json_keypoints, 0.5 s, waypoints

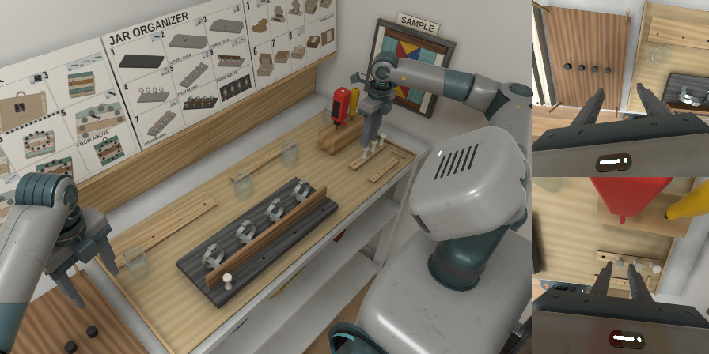R 510 -546 98, 0 0 -100, 0 -100 0, 36. L 564 355 185, 0 0 -100, 26 -97 0, 77. Base. Camera 13 413 887, 52 -51 -68, -70 -71 0
{"right": {"points": [509.4, -546.4, 217.7, 509.5, -517.9, 97.8, 509.6, -574.2, 97.7]}, "left": {"points": [563.6, 354.5, 305.1, 576.5, 307.9, 185.1, 551.5, 401.3, 185.1]}, "base": [0.0, 0.0, 0.000]}

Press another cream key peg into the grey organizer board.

{"right": {"points": [509.3, -543.9, 188.5, 509.4, -515.6, 68.6, 509.5, -571.9, 68.5]}, "left": {"points": [563.9, 354.3, 305.2, 576.7, 307.6, 185.2, 551.7, 401.1, 185.1]}}
